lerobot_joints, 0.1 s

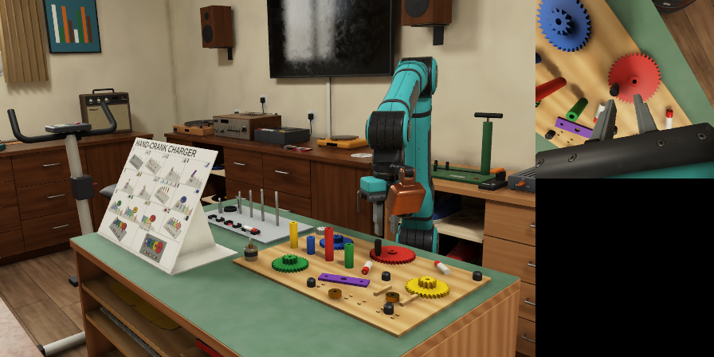R joints -31 7 98 0 75 -36, 625 336 82, 0 -1 -100, -92 39 0, 28. Camera 1467 1043 446, -58 -79 -22, -80 60 -4
{"j1.pos": -30.9, "j2.pos": 6.5, "j3.pos": 98.3, "j4.pos": -0.4, "j5.pos": 75.1, "j6.pos": -36.3, "grip.pos": 25}

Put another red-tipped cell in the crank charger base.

{"j1.pos": -37.6, "j2.pos": 9.0, "j3.pos": 96.6, "j4.pos": -0.1, "j5.pos": 74.0, "j6.pos": -24.2, "grip.pos": 28}
